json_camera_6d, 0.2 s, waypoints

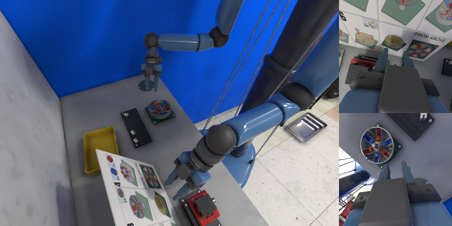R -90 -127 882, -4 90 42, -98 -12 15, 34. L 13 234 531, -54 75 39, -51 -65 56, 40. Base. Camera 681, 1 -65 -76
{"right": {"position": [-0.090, -0.127, 0.882], "rotation": [-0.187, 0.411, -0.892, -0.982, -0.117, 0.152], "gripper": 0.034}, "left": {"position": [0.013, 0.234, 0.531], "rotation": [-0.673, -0.106, -0.732, -0.507, -0.654, 0.561], "gripper": 0.040}, "base": [0.000, 0.000, 0.000]}

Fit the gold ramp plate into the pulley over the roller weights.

{"right": {"position": [-0.105, -0.150, 0.904], "rotation": [-0.466, 0.361, -0.808, -0.862, -0.389, 0.324], "gripper": 0.034}, "left": {"position": [0.012, 0.234, 0.531], "rotation": [-0.673, -0.106, -0.732, -0.507, -0.654, 0.561], "gripper": 0.040}, "base": [0.000, 0.000, 0.000]}
